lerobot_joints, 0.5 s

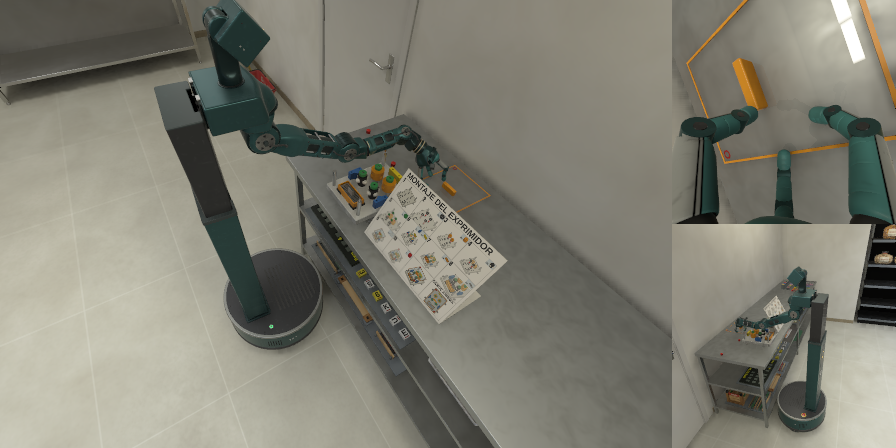R joints 0 57 36 -61 -55 -109, 755 -132 29, 31 -37 -88, -55 68 -48, 68, tips 0 -43 152, 36 21 152, -36 21 152. Torso joints 605. Base. Camera -99 -847 1005, 29 54 -79, 90 -44 3
{"j1.pos": -0.1, "j2.pos": 56.5, "j3.pos": 36.1, "j4.pos": -61.4, "j5.pos": -55.2, "j6.pos": -109.1, "grip.pos": 46, "thumb_x.pos": 0.0, "thumb_y.pos": -43.3, "thumb_z.pos": 152.3, "index_x.pos": 36.1, "index_y.pos": 20.8, "index_z.pos": 152.1, "middle_x.pos": -36.4, "middle_y.pos": 21.0, "middle_z.pos": 152.5, "t1.pos": 604.7, "forward.pos": 0.0, "left.pos": 0.0, "turn_left.pos": 0.0}

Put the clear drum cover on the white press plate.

{"j1.pos": -7.4, "j2.pos": 55.2, "j3.pos": 37.4, "j4.pos": -63.0, "j5.pos": -61.5, "j6.pos": -105.9, "grip.pos": 54, "thumb_x.pos": 0.0, "thumb_y.pos": -42.9, "thumb_z.pos": 152.4, "index_x.pos": 41.3, "index_y.pos": 23.9, "index_z.pos": 153.7, "middle_x.pos": -46.5, "middle_y.pos": 27.1, "middle_z.pos": 153.7, "t1.pos": 604.2, "forward.pos": 0.0, "left.pos": 0.0, "turn_left.pos": 0.0}
